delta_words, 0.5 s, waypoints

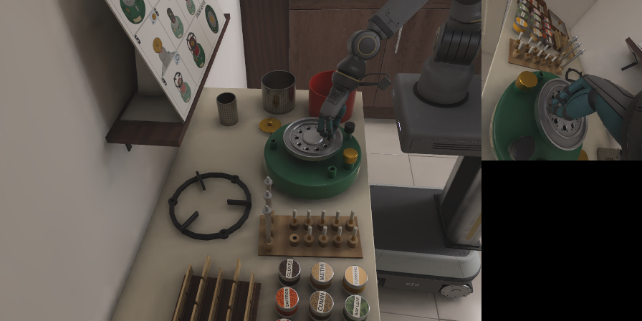R 165 650 713, 0 100 0, -76 0 -66, 2, tips 13 30 105, 20 42 105, 6 46 106. Base. Camera 775, -6 71 70, 100 9 0

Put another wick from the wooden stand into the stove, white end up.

R left 23 up 30 near 40 tipaway 0 open 23t500490500i500515500m500513499 B500500500
